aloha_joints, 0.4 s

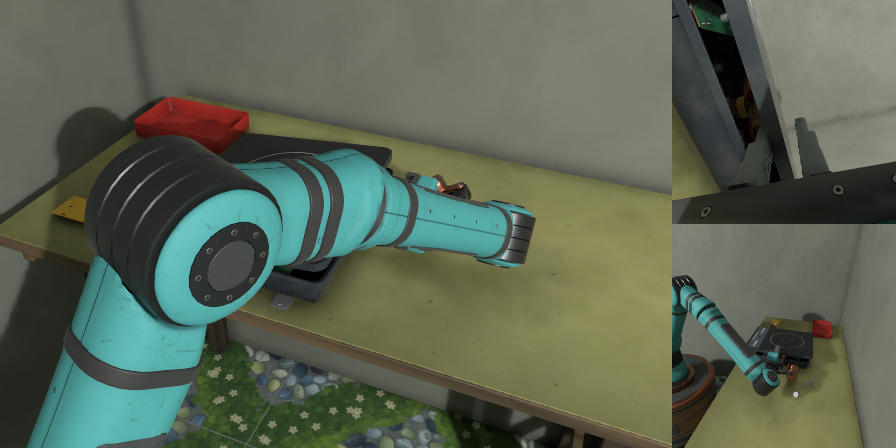R joints 1 27 96 76 110 -35, 773 185 86, -39 92 0, 0 0 100, 24. Base. Camera 175 -365 639, 57 56 -59, 71 -70 1
[0.025, 0.465, 1.667, 1.330, 1.923, -0.613, 0.22, 0.000, 0.000, 0.000]

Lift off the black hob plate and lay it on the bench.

[-0.001, 0.451, 1.689, 1.344, 1.901, -0.615, 0.22, 0.000, 0.000, 0.000]
